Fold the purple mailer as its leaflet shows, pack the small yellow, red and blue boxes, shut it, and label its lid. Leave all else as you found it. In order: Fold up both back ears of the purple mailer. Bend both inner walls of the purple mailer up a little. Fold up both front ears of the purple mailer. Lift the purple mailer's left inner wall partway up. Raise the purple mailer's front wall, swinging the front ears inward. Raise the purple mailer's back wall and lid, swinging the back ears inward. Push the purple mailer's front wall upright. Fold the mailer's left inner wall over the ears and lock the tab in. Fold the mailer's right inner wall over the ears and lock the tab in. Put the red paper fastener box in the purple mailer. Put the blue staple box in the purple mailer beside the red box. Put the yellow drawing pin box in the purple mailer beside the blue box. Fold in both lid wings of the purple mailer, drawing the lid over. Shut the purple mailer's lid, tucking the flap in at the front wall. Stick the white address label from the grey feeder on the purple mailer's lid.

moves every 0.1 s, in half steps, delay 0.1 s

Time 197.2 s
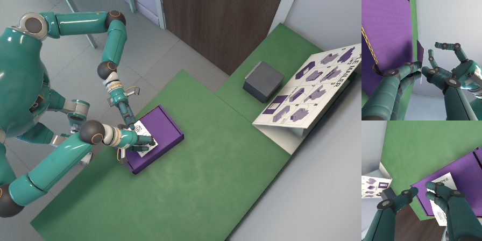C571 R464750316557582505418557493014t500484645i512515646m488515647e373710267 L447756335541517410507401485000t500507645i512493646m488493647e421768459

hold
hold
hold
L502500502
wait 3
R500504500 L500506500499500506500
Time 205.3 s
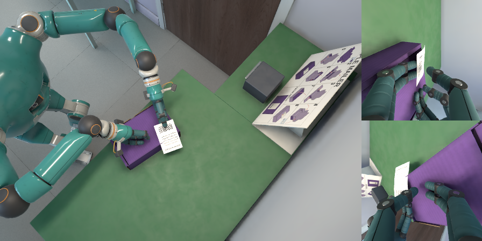C571 R457765326558582504419558494014t500484645i512514647m488515647e374713267 L476763340523553419515415449018t500518646i512483647m488484646e427752450

hold
hold
Rm500503500
Lt500497500i500503500m500503500
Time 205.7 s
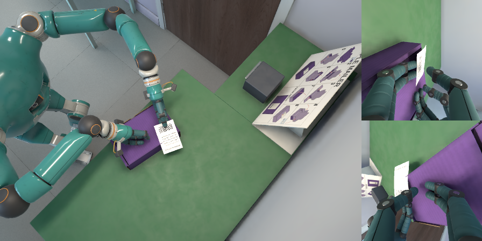C571 R457765326558582504419558494014t500484645i512514647m488515647e374713267 L476763340523553419515415449018t500518646i512483647m488483647e427752450

L502500500498500500500t500497499i500502499m500503499
L500500500496500497500t500496499i500503499m500503499
Ri500509503m500502501 L500502502496500497500t500496499i500503499m500504499
L500502502496500499500
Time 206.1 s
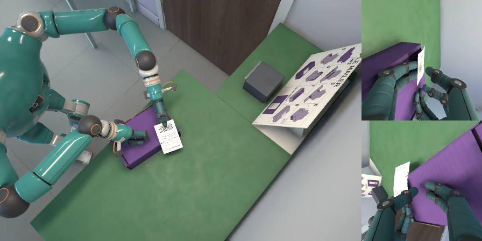C571 R457765326558582504419558494014t500484645i512514646m488516646e374713267 L476762340523552418514414450012t500515645i512486646m488486646e426752451

L500502502496500499500
L500502502496500499500t500498500i500502500
Rm500501501 L502500502494500499500i500502500m500501500
Li500502500m500501500
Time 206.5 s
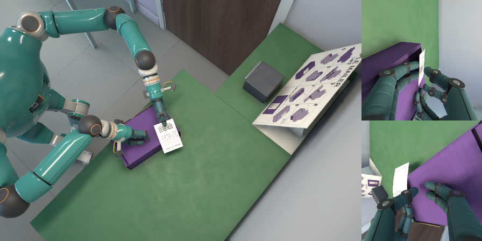C571 R457765326558581504419558494014t500484645i512515647m488516647e374713267 L476763340524549416514413453007t500512645i512488646m488489646e426754453

L500502500498500500500t500498500i500502500m500502500
L500500500498500500500
L500496500494500499500i500502500m500502500
L500490502489500496500t500498500m500502500
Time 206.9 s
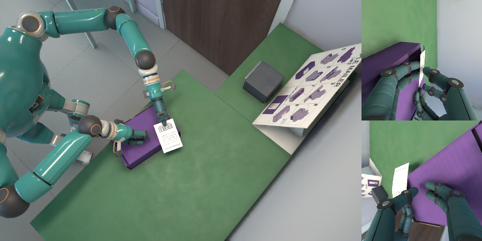C571 R457765326558581504419558494014t500484645i512515647m488515647e374713267 L476762341524547415513412455003t500510645i512490646m488490646e426755453

L499484504483500495500i500502500
L501478504477500494500t500498500m500502500
Ri500509502 L499474504475500494500t500498500i500502500
Rm500501500 L499474504475500492500t500498499m500502499
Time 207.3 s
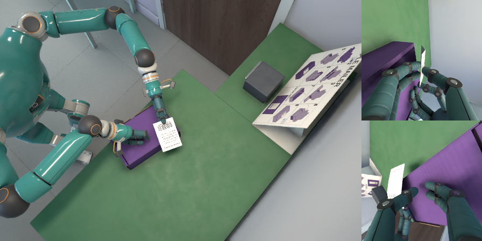C571 R457765326558581504419558494014t500484645i512515647m488515647e374713267 L475758341526533409509406468000t500508645i512492646m488492646e424760457

L500478502479500494500i500502499
Ri500510503 L502486500484500497500t500498499m500502499
L502492500490500496500i500502499m500502500
L500500500
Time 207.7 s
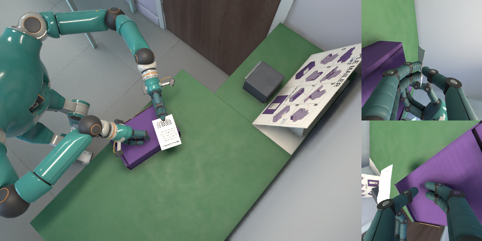C571 R457765326558581504419558494014t500484645i512515646m488515647e374713267 L475753342527519406506402482000t500508644i512493645m488493645e423764458

hold
hold
R505510493
R511510486 L500502500500502502500
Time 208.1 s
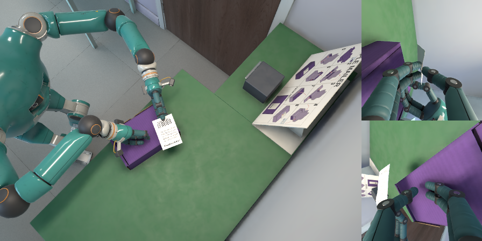C571 R457765326558581504419558494014t500484645i512515646m488515647e374713267 L475753342527518405505402483000t500508644i512493645m488493646e423764459

R519510475
R524510470m500500501
R524510468 Li500501500
R522508469
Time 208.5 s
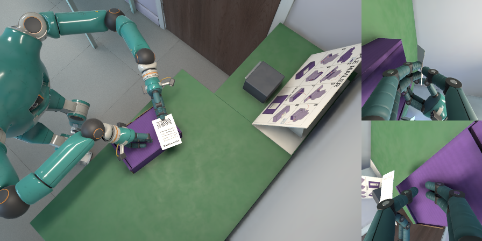C571 R460765322558582504419558494014t500484645i512515646m488515647e374714266 L475753342526518405506402483000t500508644i512493645m488493646e423765458

R516494476
R511478486m500500499 Li500502500
R508460489 L492500497500496500500
R506446489500502500500i500497499 L481502493500494500500
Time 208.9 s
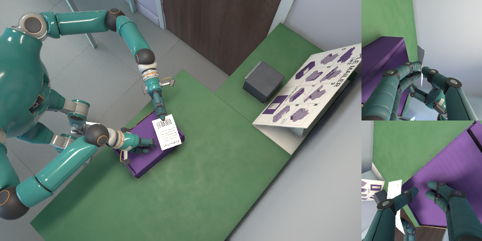C571 R464762317557582504418557494018t500484645i512523649m488515647e373713266 L475753342527518405506402483000t500508644i512492646m488493646e423764459

R507444485500504500500i500493498 L469504489500492500500
R512448480498504500500i500492497e496478510 L462506485500490500500e498494510
R512456480498504500500 L460504485500488500500e498510502
R509468485500504500500i500497499 L460504485498488500500e495530491
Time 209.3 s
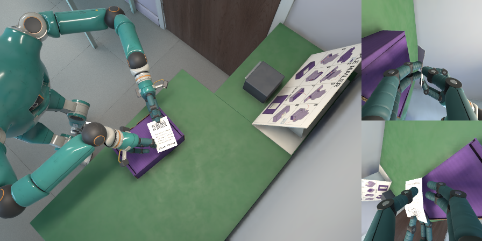C571 R466750314557582503418557496015t500484645i512517647m488515646e373709268 L468754339533518407507402483000t500508644i512493646m488493646e422764460

R505482493 L462506485498488500500
L462506485500488500500i500502499
R500502500 L462504485500488500500
R500504500 L462504485500486500500
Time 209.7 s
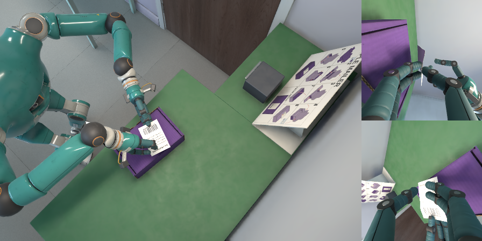C571 R467747312557582502418557497014t500484645i512515646m488515646e373709268 L460755336541517411508402484000t500508645i512493646m488493646e421773456

R500506498 L462506485500486500500
R500508500 L464504486500488500500
R500508500 L469504489500492500500
R500506500 L479502492500494500500
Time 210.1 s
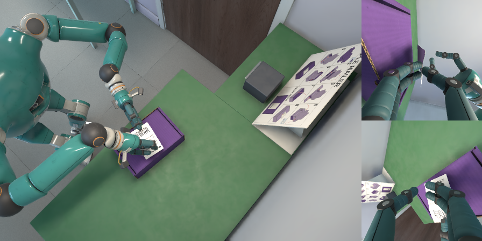C571 R467748312557582502418557497014t500484645i512515646m488515646e373709268 L452756333550517415510402486000t500508645i512493646m488493646e419780449

R500504500 L490502496
L496502497
hold
hold
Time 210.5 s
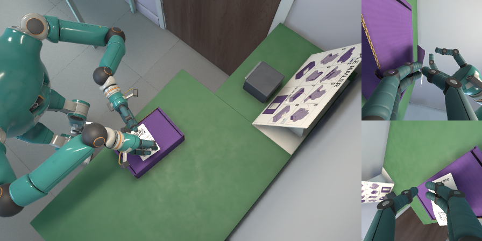C571 R467749312557582502418557497014t500484645i512515646m488515646e373710268 L450756332551517416510402486000t500508645i512493646m488493646e419782447

hold
R498504502500496500500 L496498499505494505500
R495508503500490500500 L490496496512488512500
R493512505500488500500 L487496494515486517500
R493514505500488500500 L487498496515486517500
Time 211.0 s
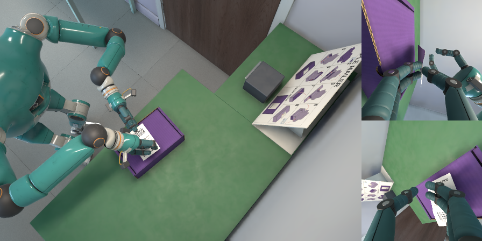C571 R466750313557582505418557493014t500484645i512515646m488515646e372711266 L449756332555525420517403481000t500508645i512493646m488493646e421778442

R493522507500492500500 L494504499516492515500e515466474
R495530507 L498514498516498515500
R495534505 L502520498514500513500
R495532507 L500518498514500511500
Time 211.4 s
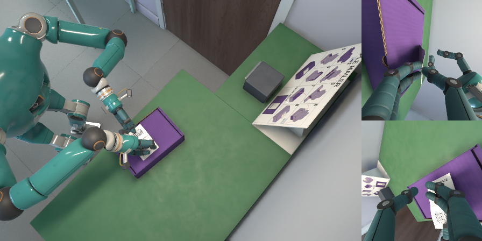C571 R465756314557582507419557490014t500484645i512515646m488515646e372713265 L448758331555541427529409471000t500508645i512493646m488493646e423773438

R495532505 L500516500516500513500
R495532505 L500514500516500515500
R497530504 L502510498514500513500
R498526502 L500506498513500508500
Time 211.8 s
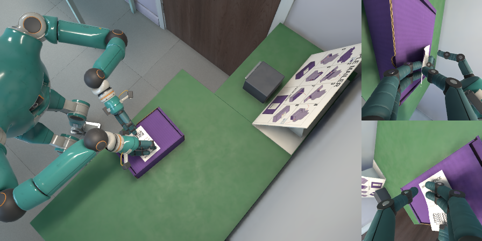C571 R464762315557582507419557490014t500484645i512515646m488515646e372715264 L448762331550554432537416461000t500508645i512493646m488493646e424769435

R500520500 L500502500509500506500
R500514500e500500500 L500500500505500505500
R500512500m500501501e502498502
hold
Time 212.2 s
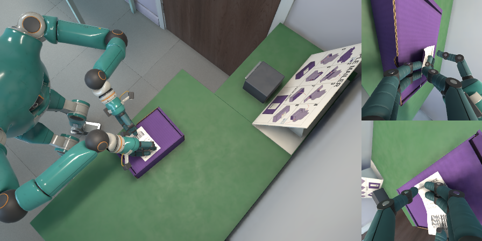C571 R463765315557582507419558490011t500484645i512513645m488513646e372715264 L448763331548560436541420456000t500508645i512493646m488493646e425767433

Ri500504502m500503502 Lm500503499
Rm500504502
Ri500505502 Lm500502499
R502510500m500505501 Lt500499500i500501500m500501500
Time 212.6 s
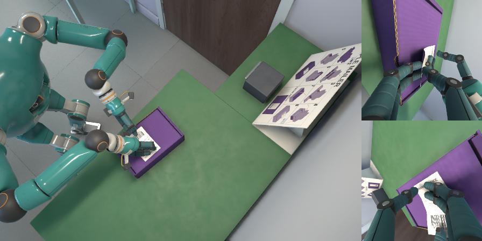C571 R463765315557582507419557490011t500484645i512512646m488512646e372715264 L448763331548560435541420456000t500508645i512493646m488493646e425767433

Ri500506502m500505501 L502498498t500501500i500499500m500499500
Rm500506501 L503498496t500502500i500498500m500497500
Ri500507503m500506502 L503496496t500500499i500500499m500499500
Rm500506502 Lt500501500i500499500m500498500
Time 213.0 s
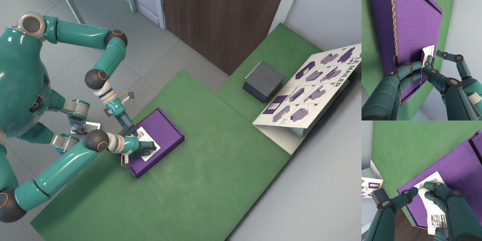C571 R464765316557582507419558490012t500484645i512513646m488513646e372715264 L448762331548560435541420456001t500509645i512491646m488492646e425766432

Ri500508503m500506502 L502498498t500506500i500494500m500493500
Rm500507502 L504498499502500500500t500509501i500489500m500489500
Ri500508503 Lt500508501i500489500m500488500
Ri500509503 L502500502504500503500i500491500m500490500
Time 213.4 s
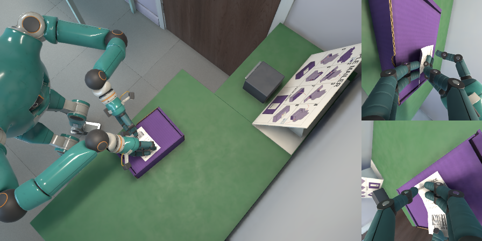C571 R464765316557582507419558490012t500484645i512513646m488514646e372715264 L448762331548560436541420456010t500514645i512487646m488487646e425766432

Rm500507502 L497500506503500505500i500498500
Ri500509503 L497500508504500503500t500501500i500502500
Ri500509503m500507502 L494500511504500503500t500501500
Ri500509503 L490498512504500503500i500503500m500499499
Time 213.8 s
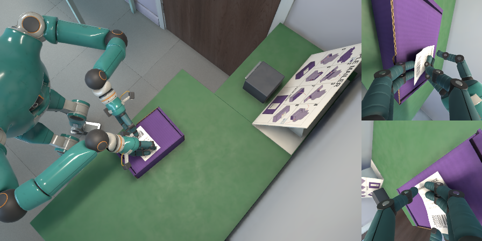C571 R464765316557582507419558490013t500484645i512514646m488515647e372715264 L448762331546563437542422454022t500518645i512480647m488478647e426764432

L492498513504500503500i500502500m500503500
Ri500509503 L494500509504502503500m500504500
hold
Ri500510503 Lm500503500
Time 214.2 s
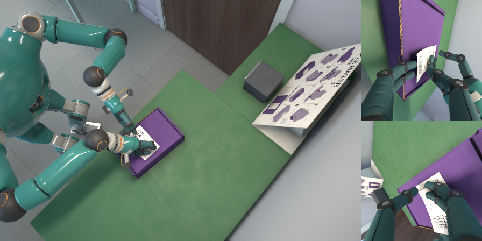C571 R464765316557582507419558490013t500484645i512514647m488515647e372715264 L446762334545565438543424452021t500519645i512482647m488480646e426764433

Li500499500
hold
hold
R501500496 L502502498
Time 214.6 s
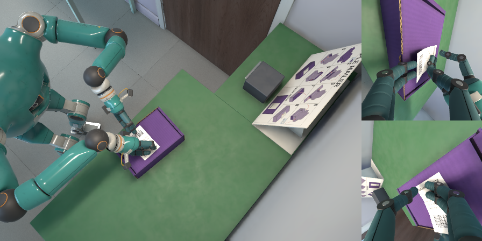C571 R464765316557582507419558490013t500484645i512514647m488515647e372715264 L446762334545565438543424451020t500519645i512482647m488482646e426764433

R500488498 L502504498
R495482507i500509502 L502506498
R487478516m500498499 L500506498
R479488525i500496498m500495498
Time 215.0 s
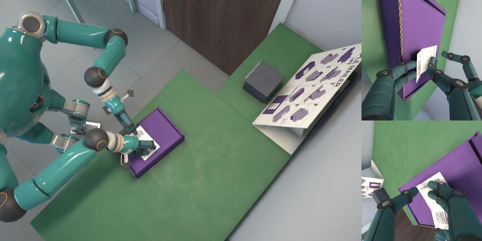C571 R463762317557582507419557490020t500484645i512523649m488520648e372714265 L447763333545565439543424451020t500519645i512482647m488482646e426764433

R477502528i500492497
R484516522i500492498
R492524511
R495524505m500499500
